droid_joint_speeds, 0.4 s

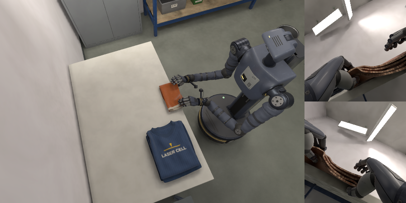R joints -7 -1 16 93 145 -45 -134, 541 -250 821, 97 25 -8, 9 0 100, 62, tips 16 11 125, 21 88 126, 4 88 125, -12 87 122, -28 87 109. L joints 31 9 -76 88 -79 -61 108, 555 -100 827, 91 -27 -33, -34 0 -94, 5, tips 14 -40 123, 16 -60 125, 4 -59 125, -12 -55 122, -27 -55 109. Torso joints 599. Base. Camera 928 415 2113, -12 -42 -90, -94 35 -4

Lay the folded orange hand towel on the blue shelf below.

[-0.04, 0.05, -0.05, 0.15, -0.06, 0.21, 0.13, 0.58, -0.002, -0.015, 0.001, 0.000, -0.011, -0.002, 0.000, -0.015, 0.001, 0.000, -0.011, 0.000, 0.000, -0.009, 0.000, 0.00, 0.00, 0.00, 0.00, 0.00, 0.00, 0.00, 1.00, 0.000, 0.000, 0.000, 0.000, 0.000, 0.000, 0.000, 0.000, 0.000, 0.000, 0.000, 0.000, 0.000, 0.000, 0.000, 0.000, 0.000, 0.000, 0.000]
